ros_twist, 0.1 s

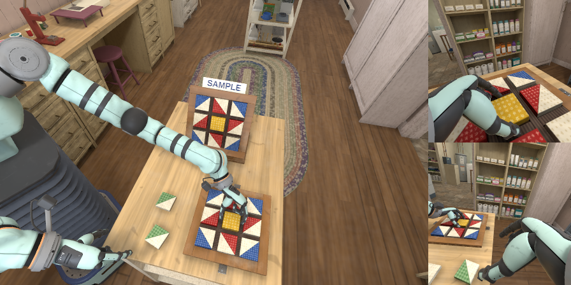R 512 145 184, -9 58 -81, 99 17 1, 45, tips 13 0 105, 13 79 105, 6 36 62. L 646 424 26, 32 -53 -79, -85 -52 0, 38, tips 13 -2 104, 13 -68 105, 6 -37 54. Base. Camera 752 195 705, -42 48 -77, 73 69 3

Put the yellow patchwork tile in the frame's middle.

right_twist: {linear: {x: 0.000, y: 0.000, z: 0.000}, angular: {x: 0.00, y: 0.00, z: 0.00}}
right_gripper: {position: 0.045}
right_thumb: {thumb_x: 0.000, thumb_y: 0.000, thumb_z: 0.000}
right_index: {index_x: 0.000, index_y: 0.000, index_z: 0.000}
right_middle: {middle_x: 0.000, middle_y: 0.000, middle_z: 0.000}
left_twist: {linear: {x: 0.000, y: 0.000, z: 0.000}, angular: {x: 0.00, y: 0.00, z: 0.00}}
left_gripper: {position: 0.045}
left_thumb: {thumb_x: 0.000, thumb_y: 0.010, thumb_z: 0.000}
left_index: {index_x: 0.000, index_y: -0.035, index_z: 0.000}
left_middle: {middle_x: 0.000, middle_y: 0.005, middle_z: 0.028}
cmd_vel: {linear: {x: 0.000, y: 0.000}, angular: {z: 0.00}}
